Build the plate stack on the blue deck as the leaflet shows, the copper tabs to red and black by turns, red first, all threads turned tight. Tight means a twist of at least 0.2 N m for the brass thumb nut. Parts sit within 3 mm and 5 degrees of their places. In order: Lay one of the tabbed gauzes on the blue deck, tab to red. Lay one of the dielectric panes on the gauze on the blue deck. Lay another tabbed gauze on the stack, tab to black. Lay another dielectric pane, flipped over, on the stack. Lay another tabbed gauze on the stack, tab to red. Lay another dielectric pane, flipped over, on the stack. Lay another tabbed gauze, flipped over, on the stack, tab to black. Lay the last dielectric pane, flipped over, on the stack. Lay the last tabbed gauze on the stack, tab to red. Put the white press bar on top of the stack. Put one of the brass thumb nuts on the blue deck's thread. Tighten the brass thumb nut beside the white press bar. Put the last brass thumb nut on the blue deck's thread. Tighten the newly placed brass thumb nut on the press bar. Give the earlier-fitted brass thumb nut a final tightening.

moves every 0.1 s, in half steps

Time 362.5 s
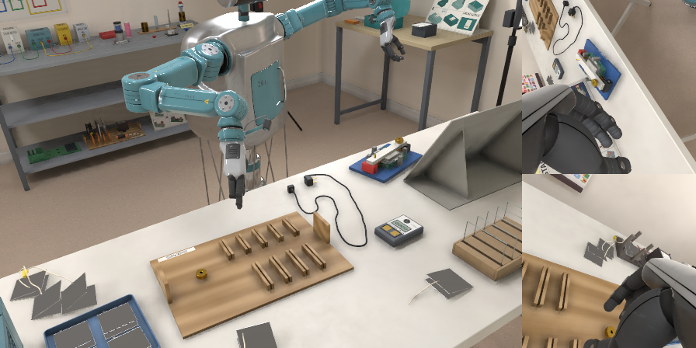C530 R480651485501600500493500400025t515519624i515575625m506543574e416601544 L628627682568573493548464580022t515472624i524435625m507434625e572593762

R455492460
R443504448
R437520443
R437536443
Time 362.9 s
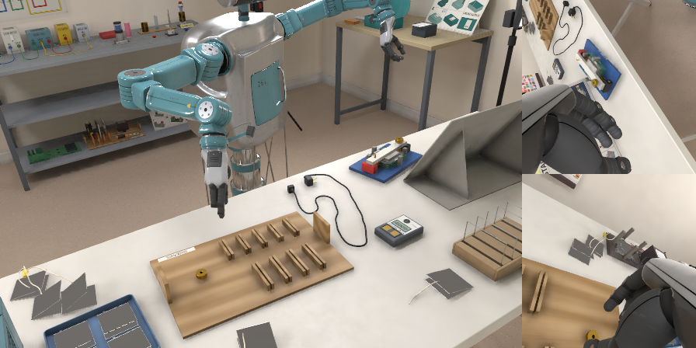C530 R468652475500600501493501400025t515519624i515575625m506543574e413599546 L628627682568573493548464580022t515472624i524435625m507434625e572593762

R441550446
R449564455
R458572462
R469574472
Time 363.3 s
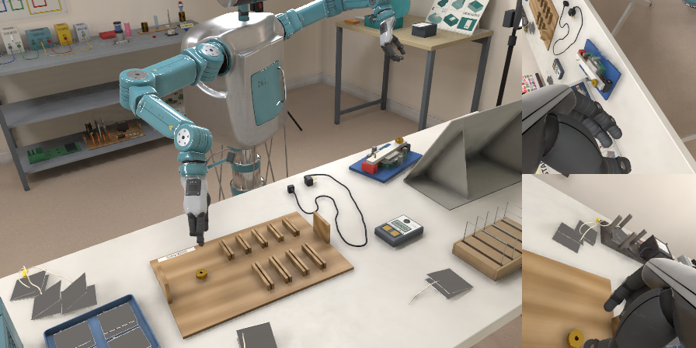C530 R458663466500600501493501400025t515519624i515575625m506543574e414601545 L628627682568573493548464580022t515472624i524435625m507434625e572593762

R479568479498502500500
R486550488
R493530495
R498514498
